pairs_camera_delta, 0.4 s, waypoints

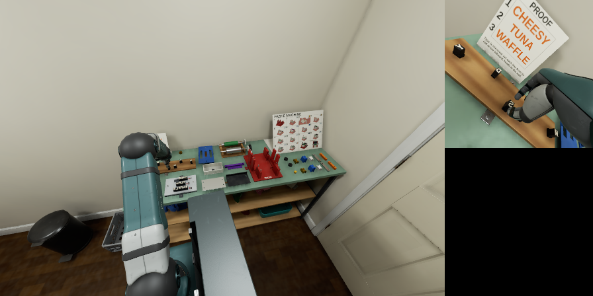R -364 111 997, -3 76 65, -24 -64 73, 11, tips 15 28 124, 15 65 126, 6 44 75. Base. Head -105 41. Camera 797, 0 -75 -66

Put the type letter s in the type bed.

position x=-2 y=+12 z=+10 rotation rx=+0.1 ry=-0.3 rz=-0.3 grip=+1 thumb thumb_x=+0 thumb_y=+0 thumb_z=+0 index index_x=+0 index_y=+0 index_z=+0 middle middle_x=+0 middle_y=+0 middle_z=+0
